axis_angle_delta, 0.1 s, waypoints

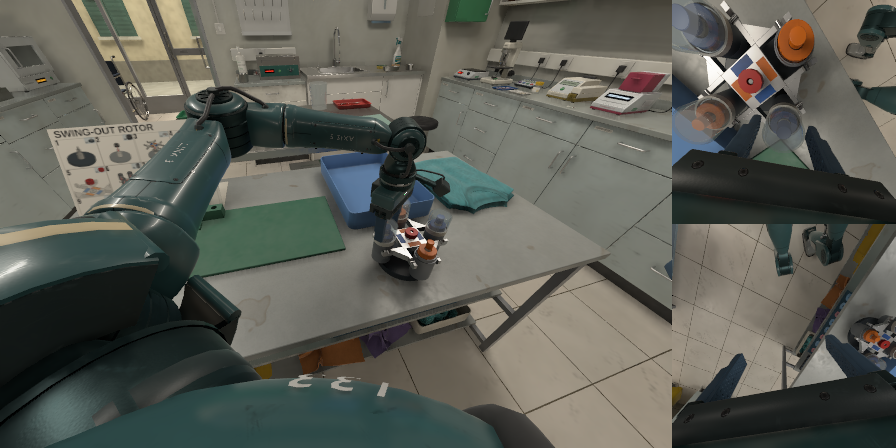R 371 -190 332, 0 0 -100, 0 100 0, 110. L 489 176 133, 1 0 -100, -100 3 -1, 62. Base. Head 35 41. Camera 99 49 486, 62 43 -66, 57 -82 0

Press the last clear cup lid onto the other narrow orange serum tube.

right position: 0.0 0.0 0.0
left position: 0.0 2.1 4.6; rotation: 0.37 0.92 0.09 0.4
base: 0.0 0.0 0.0
head: -0.8 -0.3
